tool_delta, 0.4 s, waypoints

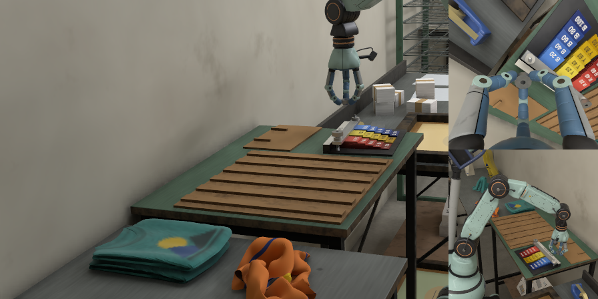R 314 463 2087, 1 100 0, -23 0 -97, 24, tips 0 -20 146, 17 10 146, -17 10 146. Base. Camera 559, -2 27 96, 100 7 0

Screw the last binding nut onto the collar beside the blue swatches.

R525501500500500429485t500507497i490495495m509495496 B500501500
